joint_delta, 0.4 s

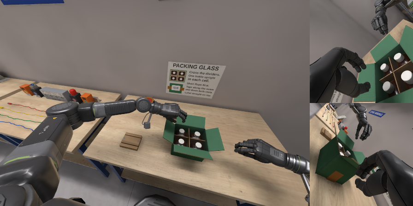R joints 3 30 26 98 100 -91 -80, 391 -321 162, 39 48 -79, 18 80 57, 5, tips 16 39 122, 23 59 124, 6 59 124, -10 40 65, -22 39 59. L joints 72 40 -84 102 107 -23 -48, 466 -23 220, 27 -46 -84, -5 87 -49, 31, tips 15 -23 125, 24 -69 126, 7 -70 125, -10 -41 63, -22 -40 58. Torso joints 375. Base. Head 13 40. Camera 75 18 657, 74 18 -64, 23 -97 0

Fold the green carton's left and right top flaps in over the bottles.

R555480448385540448397508t500494502i501501501m500502501r500500501l500501501 L407533640462651412307501t500500500i500500500m500500500r500501502l500500501 B500500500 E500500
